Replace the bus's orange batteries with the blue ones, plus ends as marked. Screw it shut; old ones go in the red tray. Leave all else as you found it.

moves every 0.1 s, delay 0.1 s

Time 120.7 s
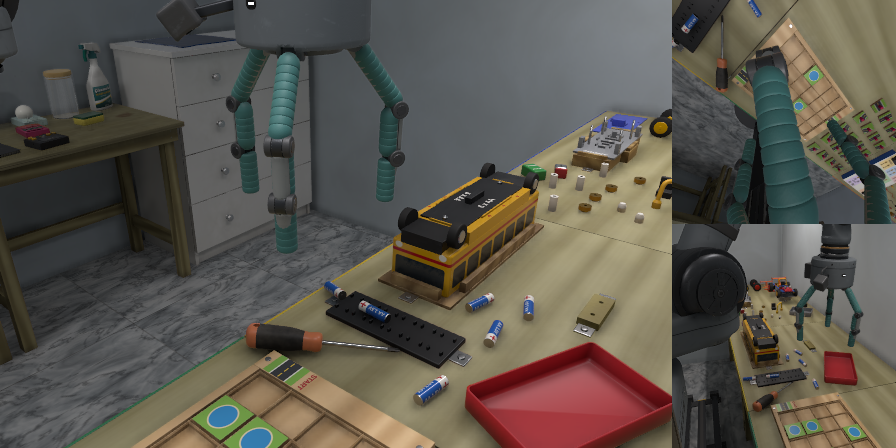C525 R495546358501600500578499437128e449437368

hold
B501500498
B504500492
B509500485
B513500477
B518500469
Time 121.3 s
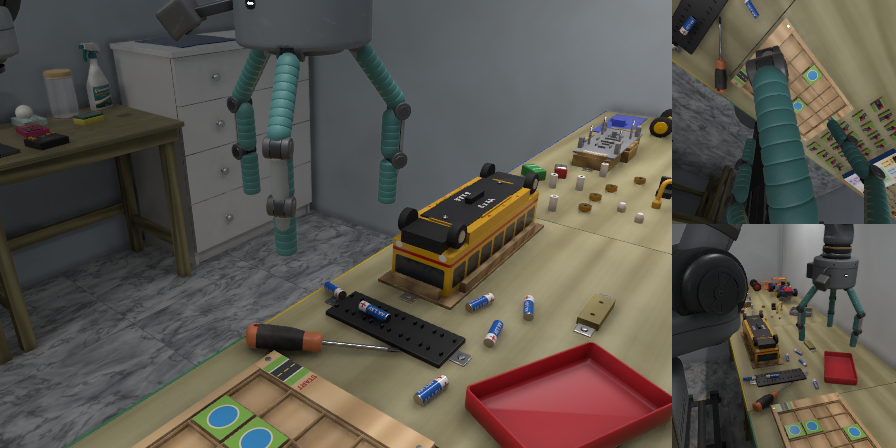C525 R496546355501600500576499435128e451437368

B522501462
B527502455
B532503448
B536505442
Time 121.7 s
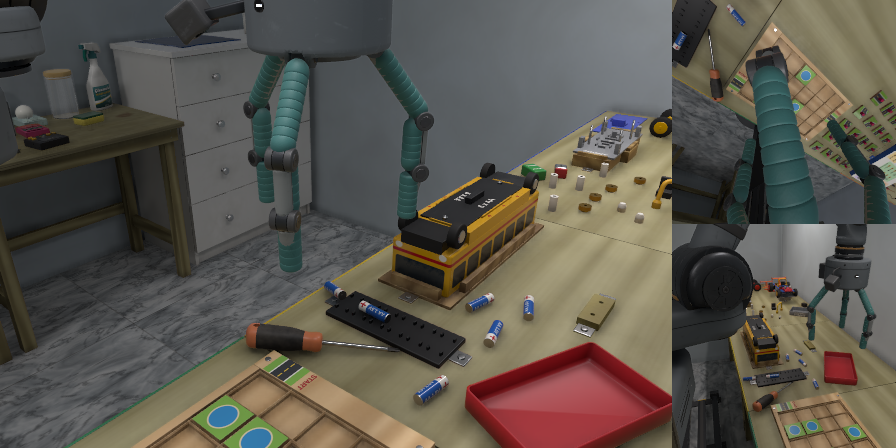C525 R499546348501600500567499426128e456437366

B540507437
B543509433
B547513428
B550516424
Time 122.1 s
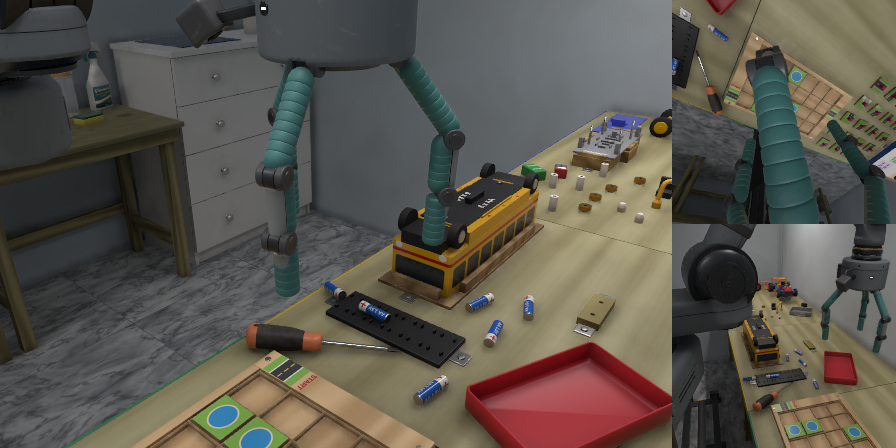C525 R502546339501600500552499414128e463437365

B552520421
B552524418
B552528417
B551532415
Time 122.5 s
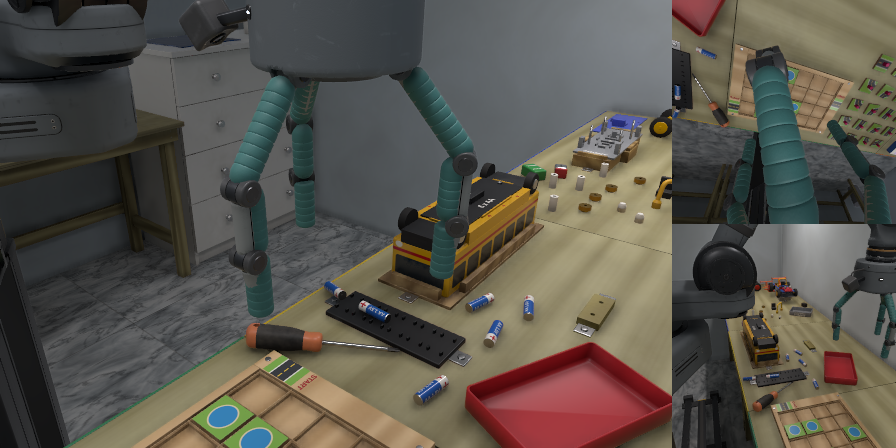C525 R501546333501600500533499406128e467437366

B550535416
B547538417
B543540418
B540541419
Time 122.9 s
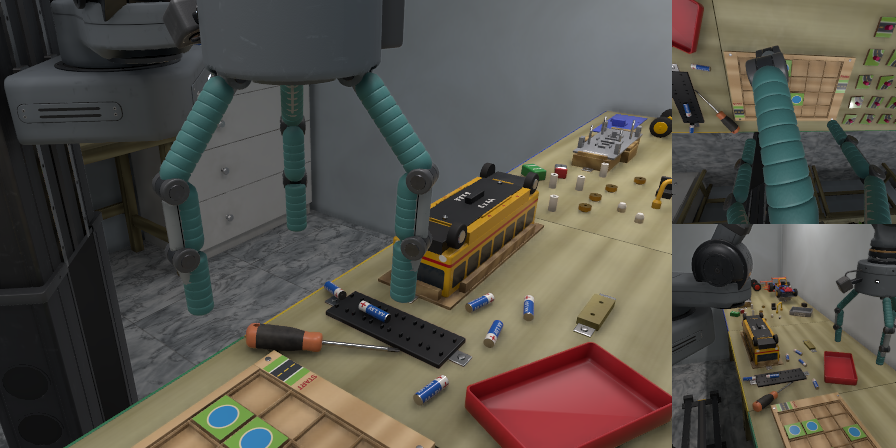C525 R493546331500600500505499400128e470437373

B535541422
B531542425
B526540429
B522538434
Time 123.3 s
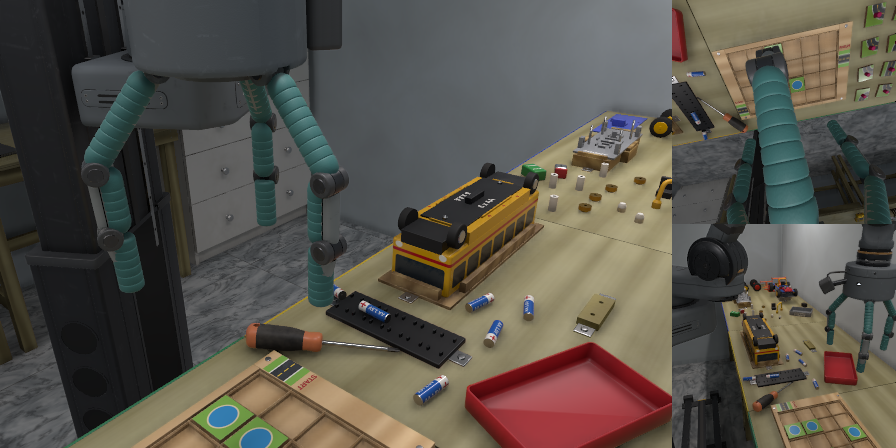C525 R481546335500600499482499402128e468437382

B518535439
B515532445
B512528451
B508524458
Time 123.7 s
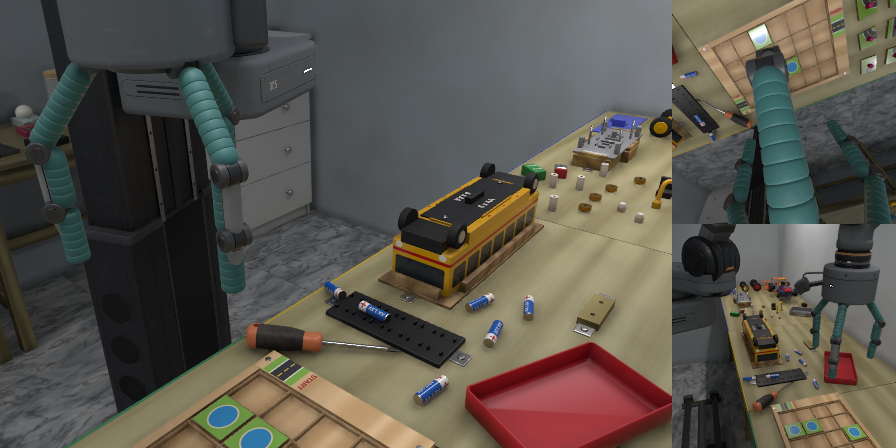C525 R470546341500600499465499406128e465437389

B506520465
B505516471
B503511479
B501507488
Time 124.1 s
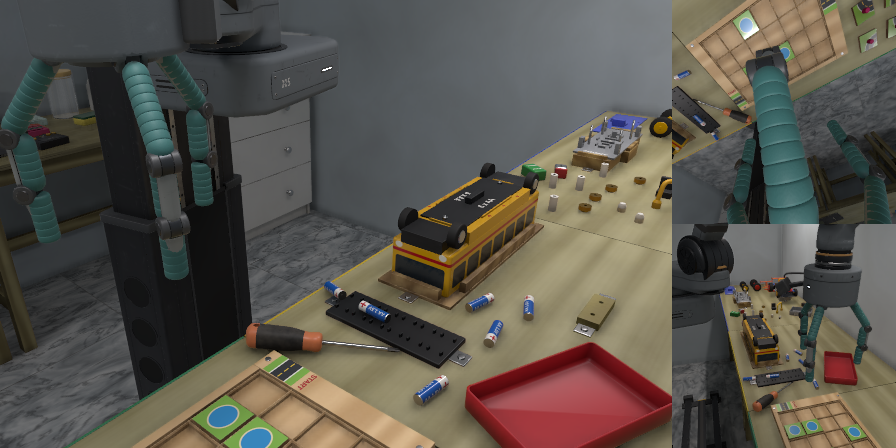C525 R462546346500600499455499410128e462437394

B500503495
hold
hold
hold
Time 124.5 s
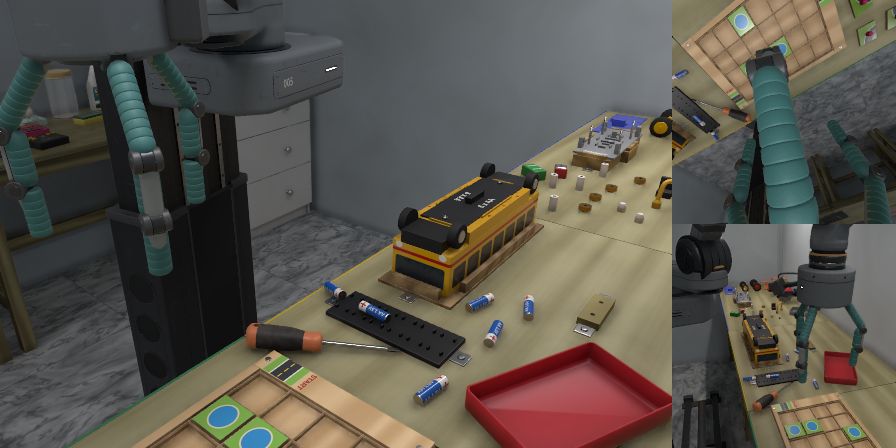C525 R461546347500600499454499411128e462437394

hold
hold
R500502500
R500509500e500509500
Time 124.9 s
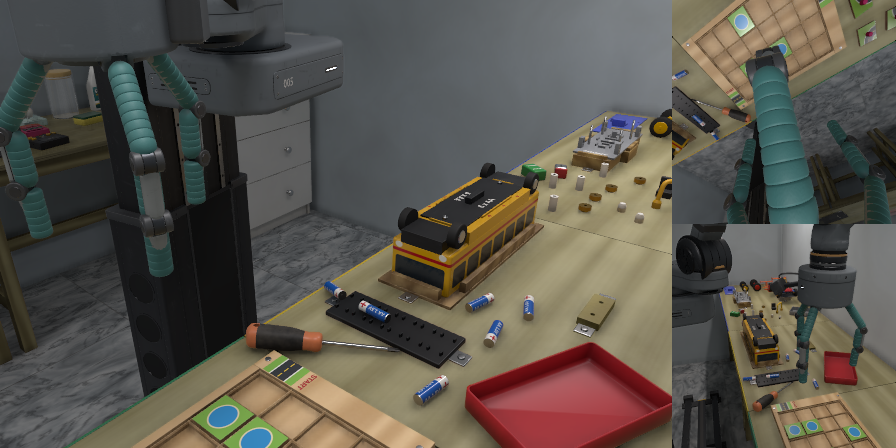C525 R461546347500600499454499411128e462437394

R500518500e500518500
R500522500e500522501
R500519500e500521501
R500513500e500515501
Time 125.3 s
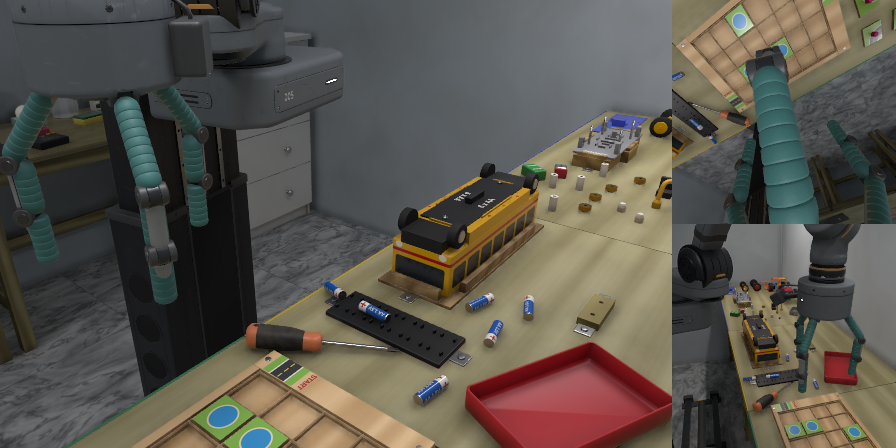C525 R461554347500600499454499411128e462445394

R500506500
hold
R500500500
hold
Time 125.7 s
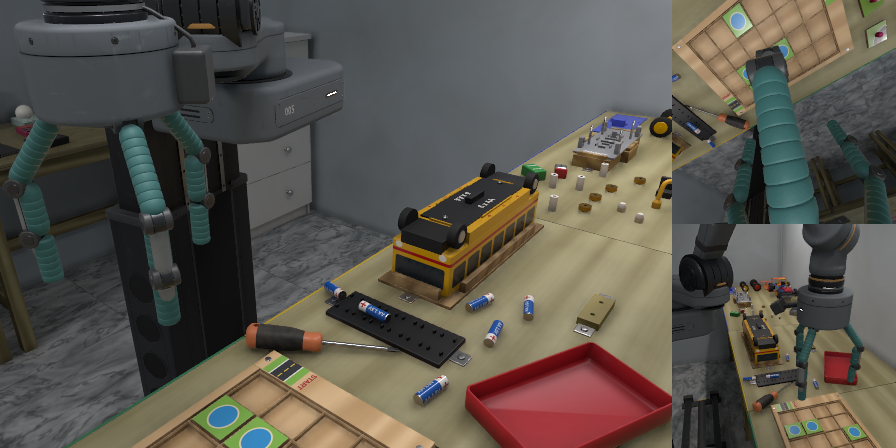C525 R461556347500600499454499411128e462447394

hold
R500501502503501499460
R501502505506503497460
R504505512512507493460
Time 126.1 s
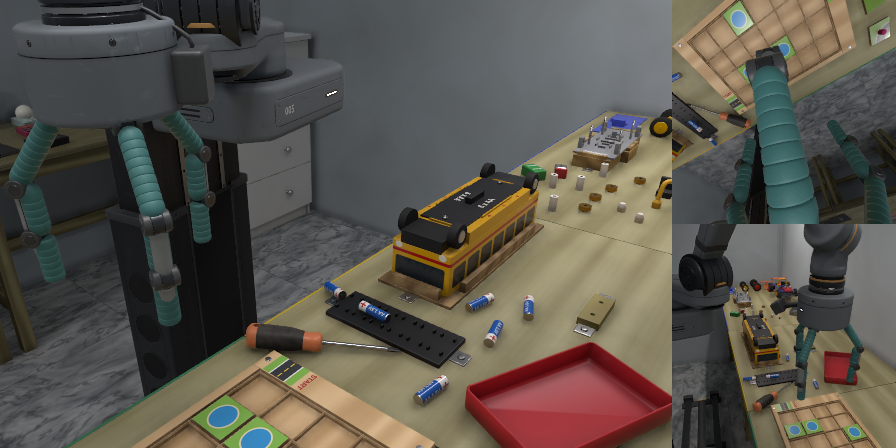C525 R461556348502600503453504412128e461448392

R507508521519512489500
R511513534525517483500
R514518545527521477500
R516522551525524473500
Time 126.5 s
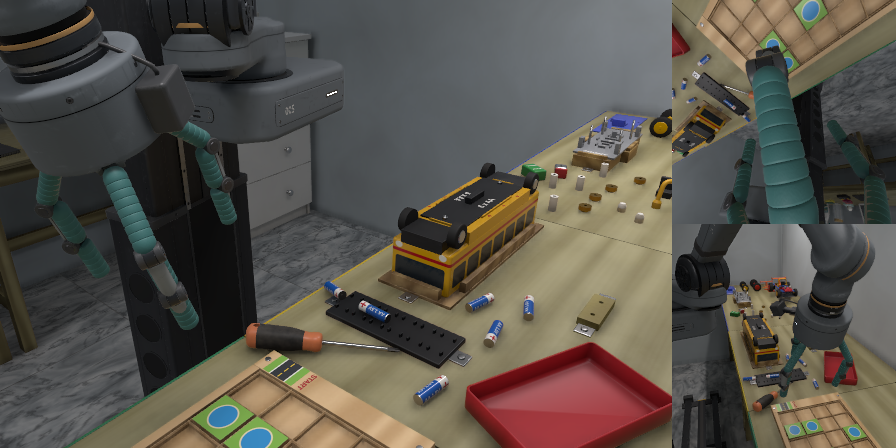C525 R466562361529590532440543433124e452457381

R518524555523526470460
R518525554518528470460
R516527552514528472460
R513528547511527475460
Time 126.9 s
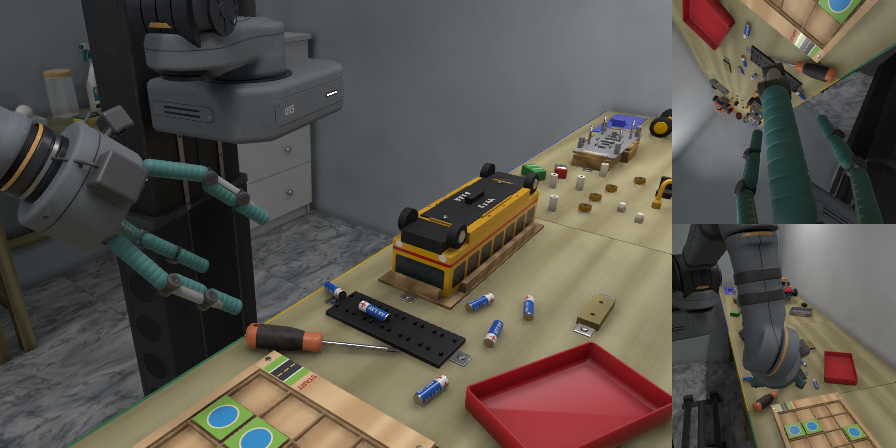C525 R472572381570562535447579469095e433469375

R512529541508525478460
R511530534506523481465
R509530528504521484500
R506528521503518488500
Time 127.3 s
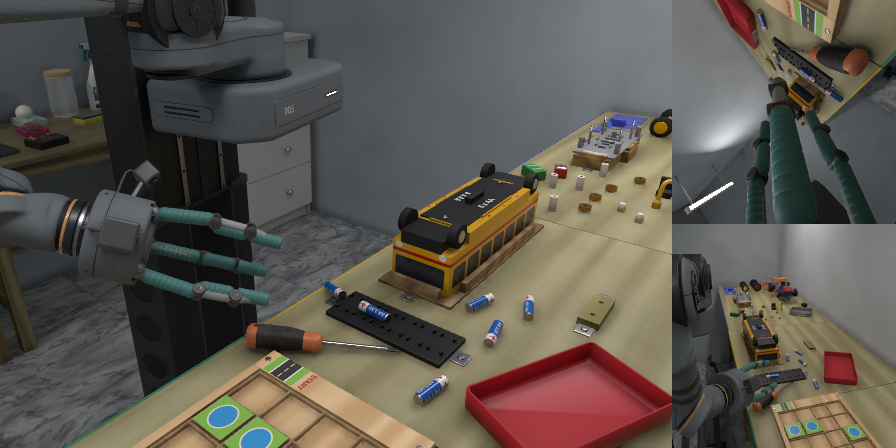C525 R478585397595530510470595494059e402501378

R505526515502514491500
R504520509502509495500
R502513505501505498500
R500506502500502500500
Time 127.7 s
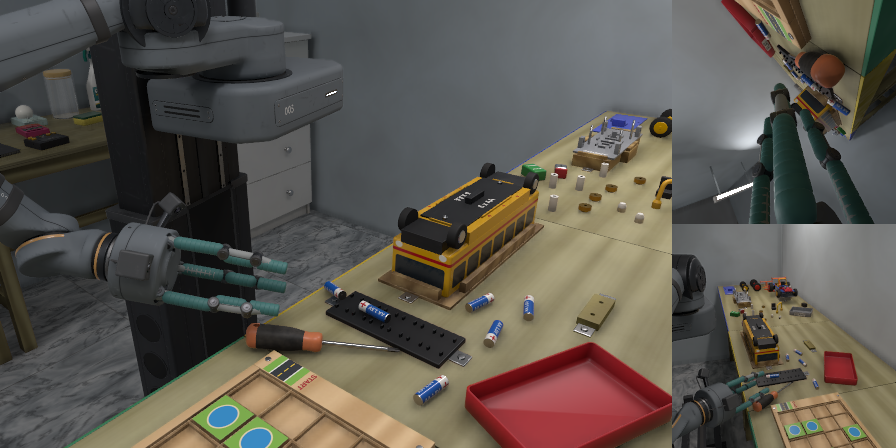C525 R479595403598517491483599501047e386529396

hold
hold
hold
R499503497
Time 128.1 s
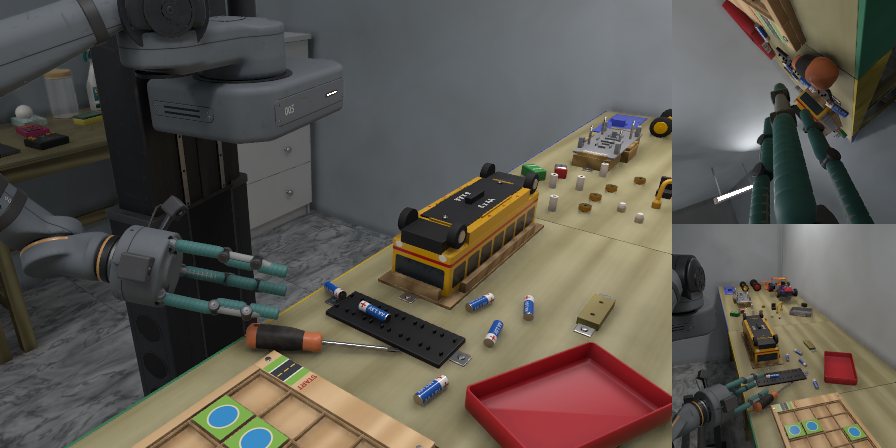C525 R479595404598518491482598501047e386530397

R498507495
R496512492
R495516491
R497519494
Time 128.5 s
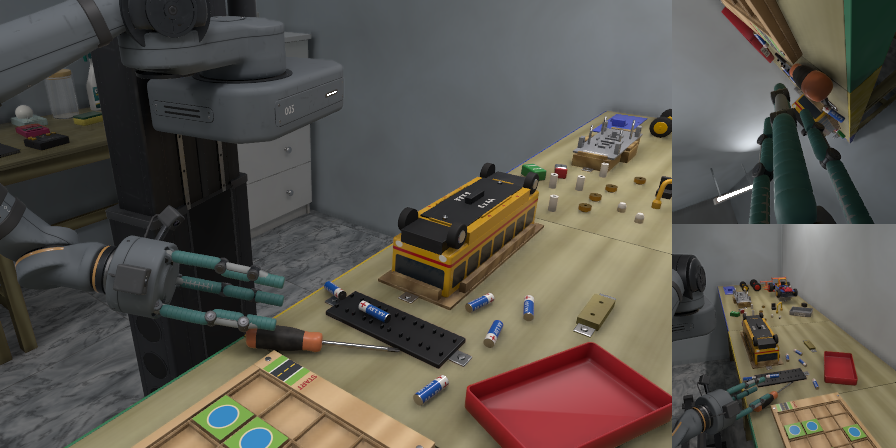C525 R478599401598518491482598501047e387531396

R499519497
R500516499
R500512499
R501509501501500500500
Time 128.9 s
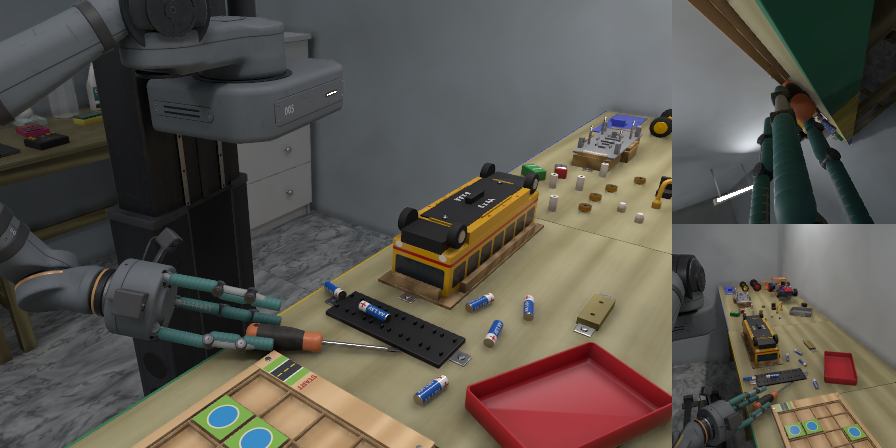C525 R477606399598517491483599501046e390537396

R502505501
hold
hold
R502500500
R502500500500500500460
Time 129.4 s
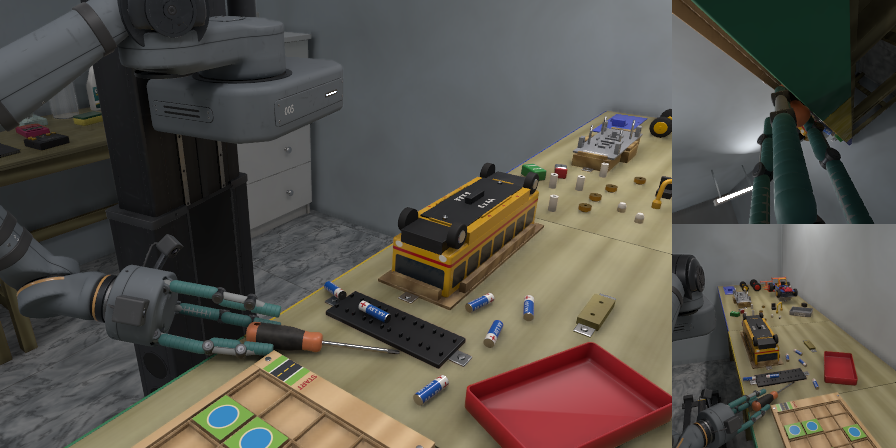C525 R477608400598517490483599502046e390540396

R502500500500500500460
R502500500500499500460
R502500500500499500460
R502500499500500500461
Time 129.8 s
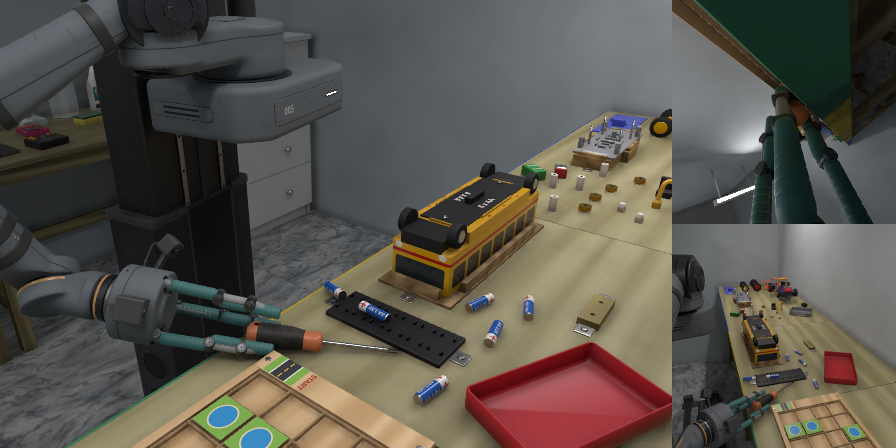C525 R477608400598517490483599501039e390540397

hold
hold
hold
hold
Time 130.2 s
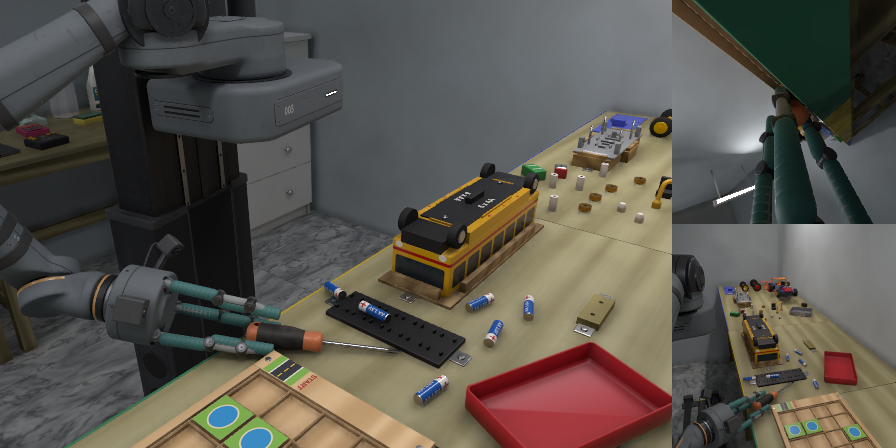C525 R477608400598517490483599501038e390540397

hold
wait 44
R502497500
R502494500
R502485500
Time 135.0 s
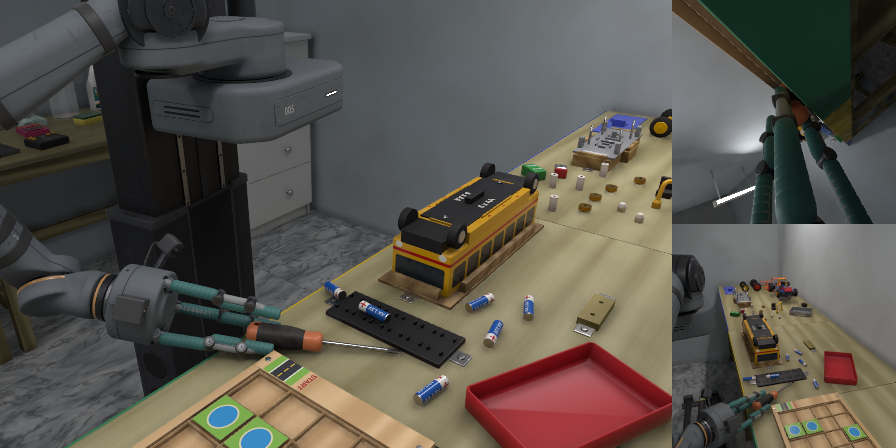C525 R477607400598518490482598502038e390539396

R501475499500499499500
R501465498503497501500
R501458496507494502500
R504455492514489504500
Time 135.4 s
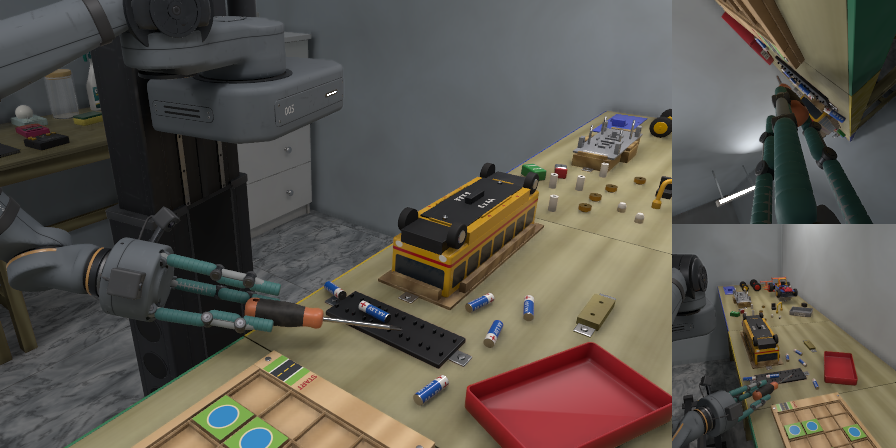C525 R477596399598520494480598504038e389529393

R509455489521484507500
R516459489526479513500
R522464490529477518500
R528467494528478523500
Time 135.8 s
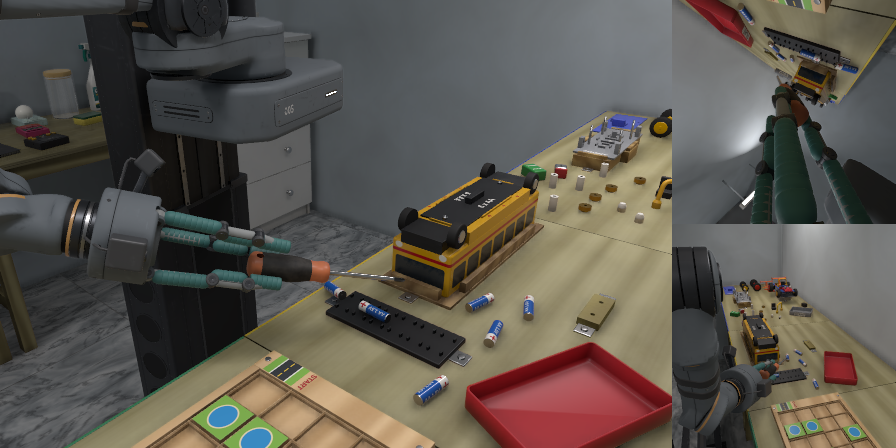C525 R482578395591533527460588527038e408499374

R534468499525479527500
R540470505521481532500
R544471511517483536500
R547472518510486537500
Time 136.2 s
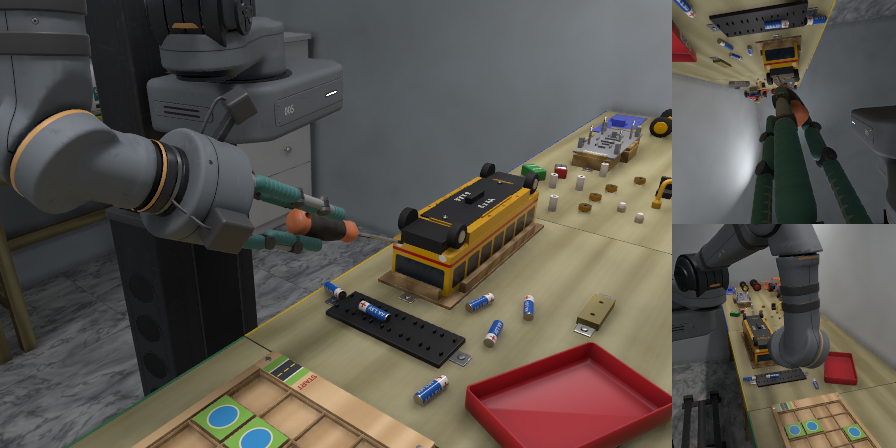C525 R499563395553553567416542533038e461469369

R548473523504488537500
R547475529499491535500
R546477533494494533500
R545479537490496529500e554476557
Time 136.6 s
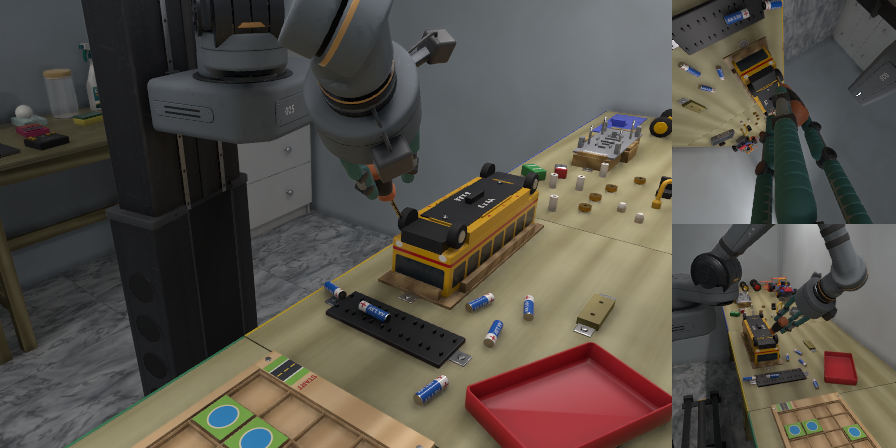C525 R517553405514569571402498521038e489458383

R543480540487498525500
R540481543484500521500
R539483545482502518500
R538484548481504514500
